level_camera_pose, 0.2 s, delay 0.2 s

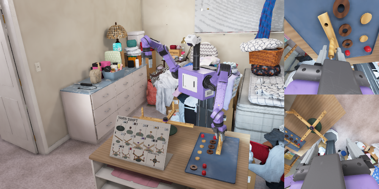R 19 432 1903, 0 100 0, -52 0 86, 94. L 513 884 1406, 20 97 14, -57 0 82, 33. Base. Camera 1770, -2 34 94, 100 6 0
R505608726500600500448500586094 L628721602520597514443500582033 B500500500

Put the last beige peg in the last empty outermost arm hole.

L628721602520597514443500582007
